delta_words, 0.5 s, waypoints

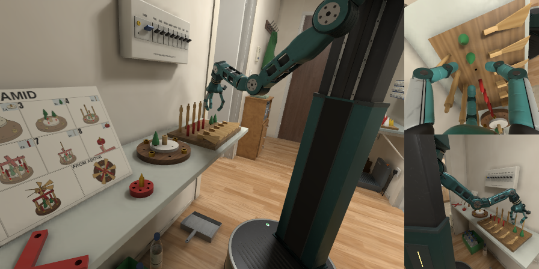R 84 224 1180, 0 100 -1, 22 -1 -98, 60, tips 0 -38 152, 33 19 153, -32 19 152. Base. Camera 1112, 3 32 95, 100 -9 0

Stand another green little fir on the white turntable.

R right 2 down 25 away 6 ccw 1 close 1t500501500i500500500m500500500 B500500500
